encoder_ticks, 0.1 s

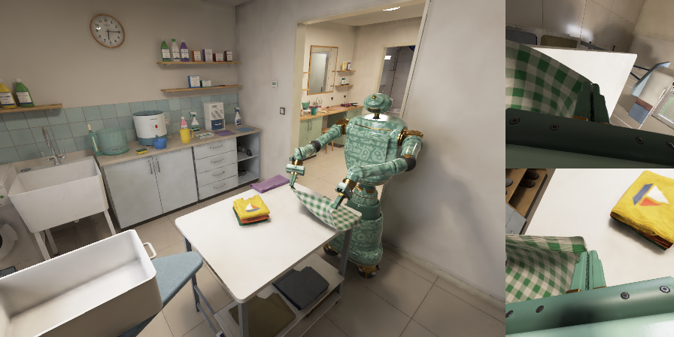R joints 73 9 -42 48 62 -68 -165, 760 -119 985, 63 29 -72, 43 -90 1, 2. L joints 87 21 -87 56 67 -57 -27, 760 185 974, 70 -2 -71, 71 0 70, 2. Torso joints 329. Base. Camera 1722 728 1637, -57 -72 -40, -78 62 -2
2875,2154,1575,2597,2755,1276,172,2,3039,2291,1057,2686,2809,1396,1738,2,329,0,0,2048

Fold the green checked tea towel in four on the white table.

2894,2152,1582,2583,2775,1261,156,0,3041,2289,1050,2689,2808,1397,1746,2,329,0,0,2048
